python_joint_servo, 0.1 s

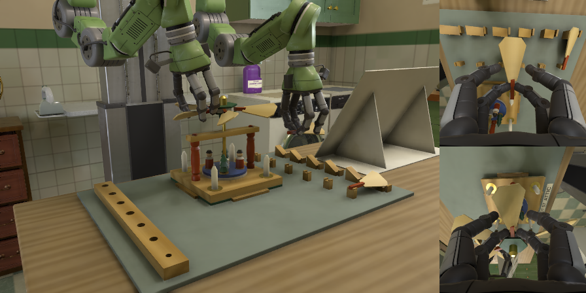R joints -11 -26 76 66 137 147 -41, 444 -59 190, 0 26 -97, -100 0 0, 47, tips 18 -31 146, 18 32 147, -18 14 147, -18 -15 147. L joints -5 -9 61 56 48 -138 -123, 513 180 132, 1 7 -100, 100 1 1, 40, tips 18 29 146, 18 -28 147, -18 -9 145, -18 9 145. Torso joints 825. Base. Camera 1112 -437 309, -82 52 -25, 54 84 -1
right.servo_j([-0.200, -0.453, 1.332, 1.150, 2.386, 2.561, -0.716])
right.gripper.move(0.047)
right.move_thumb(0.018, -0.031, 0.146)
right.move_index(0.018, 0.032, 0.147)
right.move_middle(-0.018, 0.014, 0.147)
right.move_ring(-0.018, -0.015, 0.147)
left.servo_j([-0.085, -0.153, 1.064, 0.983, 0.842, -2.415, -2.155])
left.gripper.move(0.040)
left.move_thumb(0.018, 0.029, 0.146)
left.move_index(0.018, -0.028, 0.147)
left.move_middle(-0.018, -0.009, 0.145)
left.move_ring(-0.018, 0.009, 0.145)
torso.move(0.825)
base.move(0.000, 0.000, 0.000)

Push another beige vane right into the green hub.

right.servo_j([-0.200, -0.452, 1.331, 1.150, 2.386, 2.560, -0.716])
right.move_thumb(0.018, -0.032, 0.146)
right.move_index(0.018, 0.031, 0.147)
right.move_middle(-0.018, 0.013, 0.147)
right.move_ring(-0.018, -0.014, 0.147)
left.servo_j([-0.131, -0.349, 1.267, 1.024, 0.947, -2.548, -2.004])
left.move_thumb(0.018, 0.028, 0.146)
left.move_middle(-0.018, 0.005, 0.138)
left.move_ring(-0.018, -0.005, 0.138)
